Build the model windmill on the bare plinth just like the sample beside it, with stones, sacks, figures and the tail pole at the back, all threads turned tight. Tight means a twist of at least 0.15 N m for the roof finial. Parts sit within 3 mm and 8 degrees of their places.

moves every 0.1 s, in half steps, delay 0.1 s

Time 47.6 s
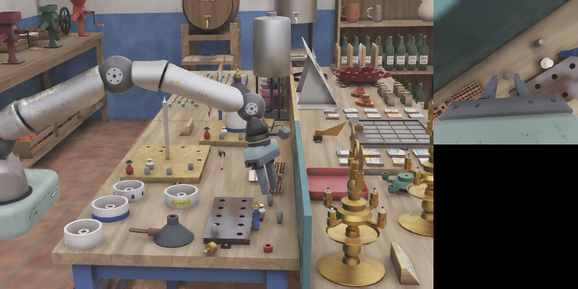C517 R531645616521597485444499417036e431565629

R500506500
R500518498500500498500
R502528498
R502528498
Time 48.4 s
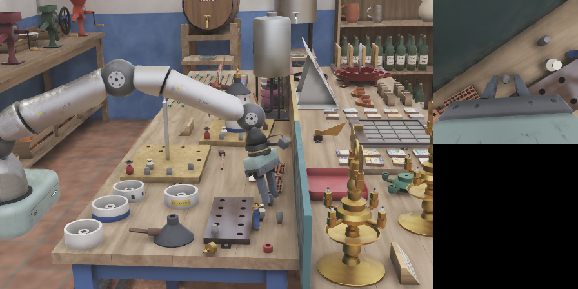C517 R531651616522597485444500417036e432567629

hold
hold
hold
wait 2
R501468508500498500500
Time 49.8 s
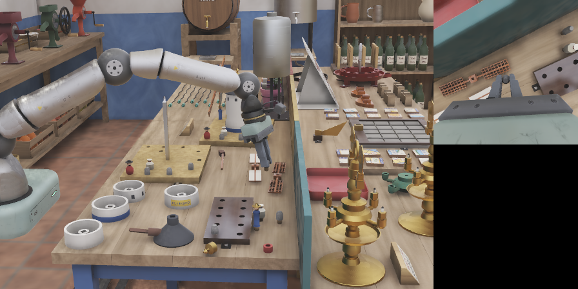C517 R530634647524596489456500410016e427560643

R468490603500490500500
R464490602500490500500
R460496600500490502500
R456498599500490500500
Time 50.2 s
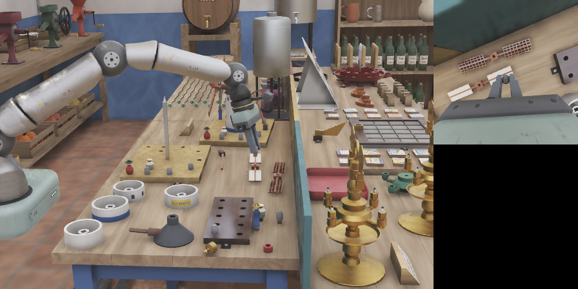C517 R523632667525596490462500407016e423557651

R450498597500490500500
R446502594500490500500
R445506592502490500500
R439508589502490500500
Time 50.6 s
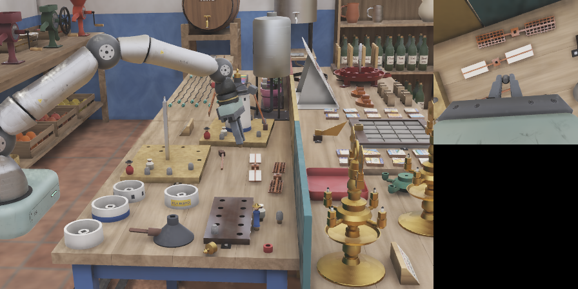C517 R513632689525596492470500405016e416553661

R433510587500490500500
R430514582500488500500
R426520578500488502500
R425526572500488500500
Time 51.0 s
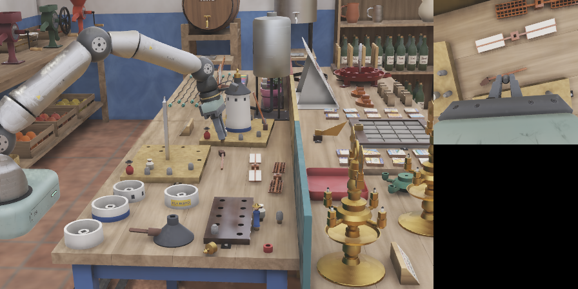C517 R498634708526596494478500403016e408549669

R424532565500488500500
R436540549500488500500
R454542531500488500500
R476528515
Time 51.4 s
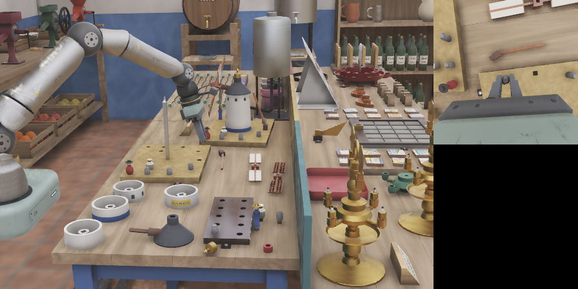C517 R482641722527596496487500401016e401547675

hold
hold
hold
hold
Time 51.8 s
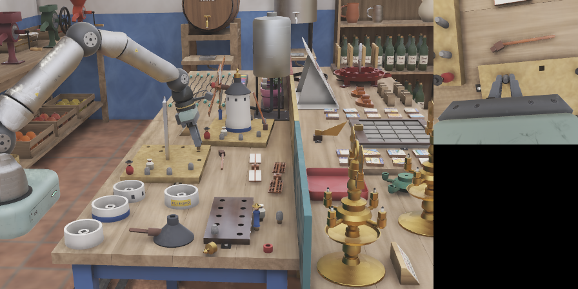C517 R479645724527596497490500401016e400547676

R500502498500500502500
R498504498500500504500
R500508500
R500508500
R500510498
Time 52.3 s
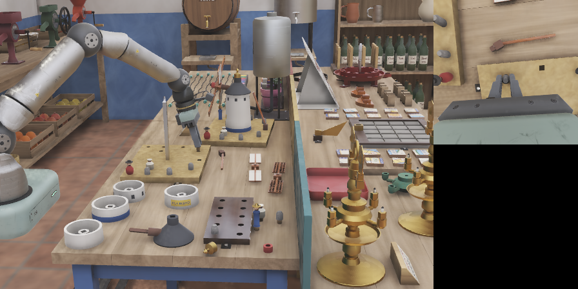C517 R479646723525597497490500401016e401548676

R500510498
R500510500
R500510500
R500510500
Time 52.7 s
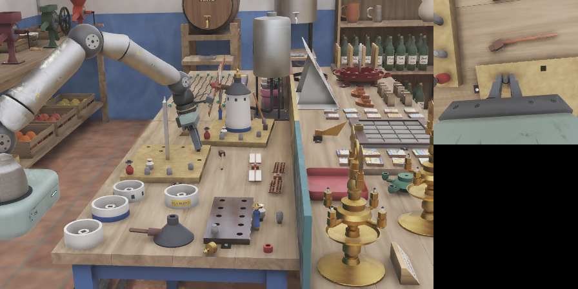C517 R479648723525597497490500401016e401549676

R500510500
hold
hold
R500504500500500500514
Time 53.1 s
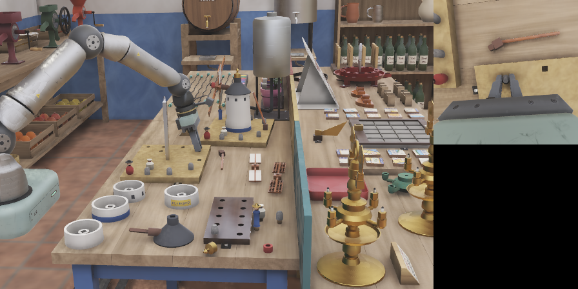C517 R479649723525597497490500401016e402549677

hold
hold
hold
R498480500
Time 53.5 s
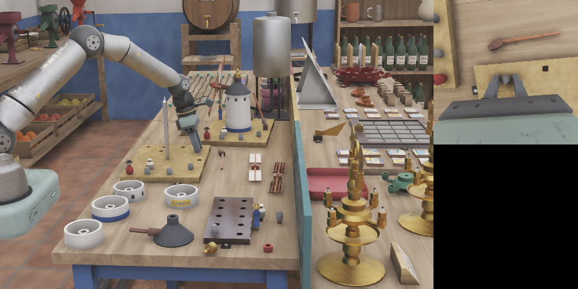C517 R479650723525597497490500401030e402549677

R494450497500502500500
R508434481500506500500
R540444452500512500500
R565460431500514500506
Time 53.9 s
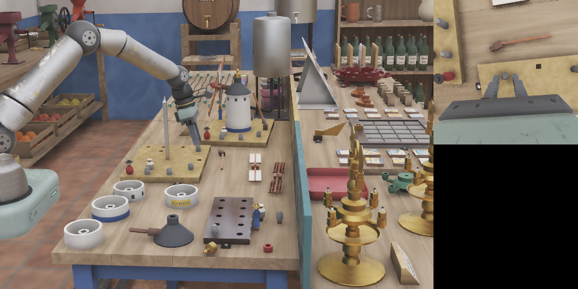C517 R479641722525597497488500401030e400545674

R570470424500510500500
R568478419500510500500
R566484415500510500500
R563488411500508500500
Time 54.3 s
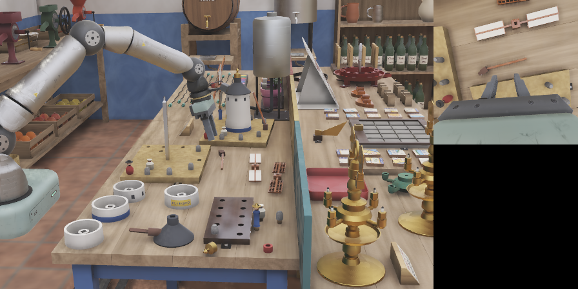C517 R494634705525597494478500402036e406545667

R559490408500508500500
R557492408500508500500
R556494406500508500500
R552496403500508500500
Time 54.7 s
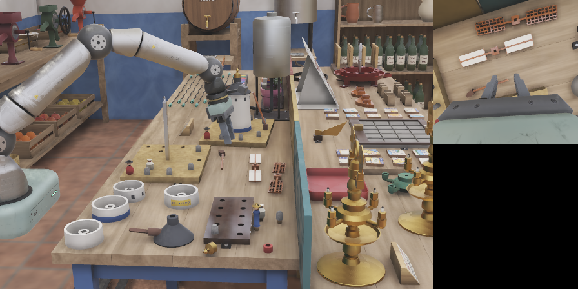C517 R507631685524597493472500404036e413547658

R550498403500508500500
R546500403500510498500
R544500401498510498500
R540502398498508500500
